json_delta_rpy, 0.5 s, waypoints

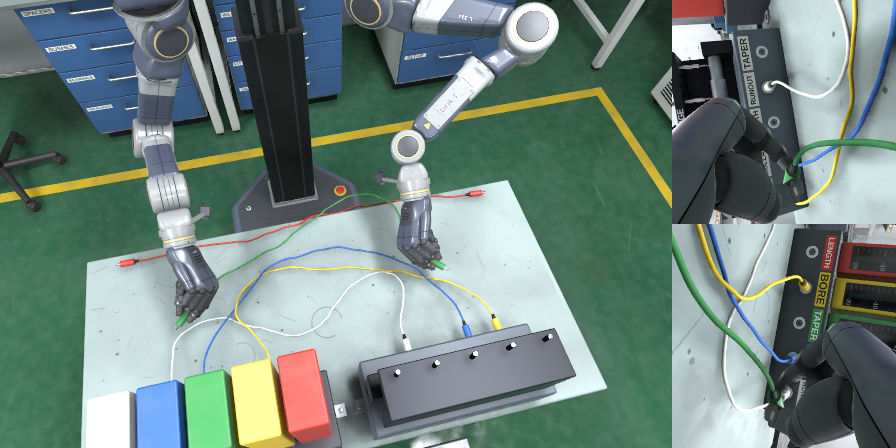R 547 -275 69, 55 -53 -64, 69 73 -1, 2, tips 15 34 124, 16 57 126, 6 45 63, -10 43 57, -22 42 51. L 547 228 70, 56 53 -64, -68 73 0, 2, tips 15 -34 124, 16 -58 126, 7 -45 65, -10 -42 58, -22 -41 52. Base. Camera 878 -53 943, -46 11 -88, 22 97 0

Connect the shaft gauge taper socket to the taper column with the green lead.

{"right": {"position": {"x": 69.6, "y": 49.2, "z": 0.6}, "rotation": {"roll": 0.7, "pitch": 0.0, "yaw": 25.5}, "grip": 0.00, "thumb": {"thumb_x": 2.0, "thumb_y": 13.0, "thumb_z": -4.0}, "index": {"index_x": 2.1, "index_y": -14.0, "index_z": -5.0}, "middle": {"middle_x": 0.0, "middle_y": 0.1, "middle_z": -0.4}, "ring": {"ring_x": 0.3, "ring_y": -0.4, "ring_z": 0.3}, "little": {"little_x": 0.3, "little_y": 0.1, "little_z": 0.0}}, "left": {"position": {"x": 65.7, "y": -112.9, "z": 2.0}, "rotation": {"roll": 0.0, "pitch": -0.3, "yaw": -23.6}, "grip": 0.01, "thumb": {"thumb_x": 1.0, "thumb_y": -13.0, "thumb_z": -4.0}, "index": {"index_x": 2.0, "index_y": 12.2, "index_z": -4.0}, "middle": {"middle_x": 0.0, "middle_y": 0.2, "middle_z": -1.3}, "ring": {"ring_x": -1.0, "ring_y": -1.6, "ring_z": -1.9}, "little": {"little_x": 0.3, "little_y": 0.0, "little_z": -0.4}}}
